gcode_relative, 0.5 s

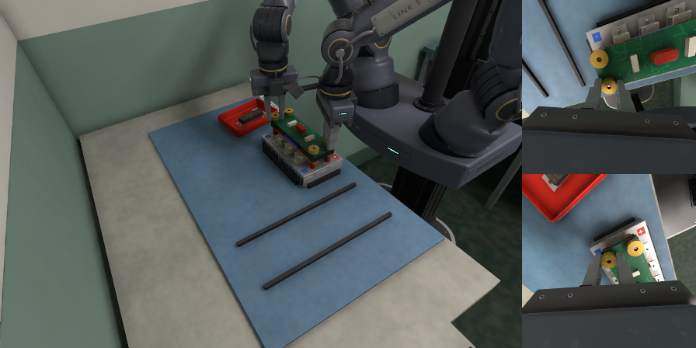R 432 -139 110, 0 0 -100, -92 40 0, 22. L 391 30 109, 0 -1 -100, -40 -92 0, 22. Base. Camera 804 458 551, -34 -65 -68, -85 52 -6

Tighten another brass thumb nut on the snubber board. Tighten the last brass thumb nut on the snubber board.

T1 G91 G1 X-0.3 Y0.1 Z-0.1 A0.0 B0.1 C-60.8 S0.1
T2 G91 G1 X0.3 Y-0.1 Z0.3 A0.5 B-0.1 C-60.6 S0.1
